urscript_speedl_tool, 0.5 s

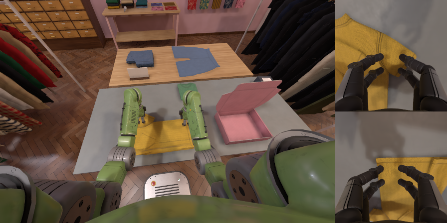R 124 700 391, -1 100 3, 13 3 -99, 31, tips 18 -24 147, 18 24 146, -18 24 147, -18 -23 146. L -187 699 408, -1 100 3, -13 -3 99, 34, tips 19 25 147, 18 -25 146, -18 -25 146, -18 24 146. Base. Camera 766, 0 83 56, 100 0 0

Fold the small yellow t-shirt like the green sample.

speedl(in_tool([0.000, -0.059, 0.037, -0.08, 0.01, 0.00]), a=5) # right
rq_move(191) # right
set_thumb([0.000, 0.000, 0.000]) # right
set_index([0.000, 0.000, 0.000]) # right
set_middle([0.000, 0.000, 0.000]) # right
set_ring([0.000, 0.000, 0.000]) # right
speedl(in_tool([-0.020, 0.081, 0.035, 0.07, 0.00, 0.00]), a=5) # left
rq_move(187) # left
set_thumb([0.000, 0.000, 0.000]) # left
set_index([0.000, 0.000, 0.000]) # left
set_middle([0.000, 0.000, 0.000]) # left
set_ring([0.000, 0.000, 0.000]) # left
set_base([0.000, 0.000, 0.000])
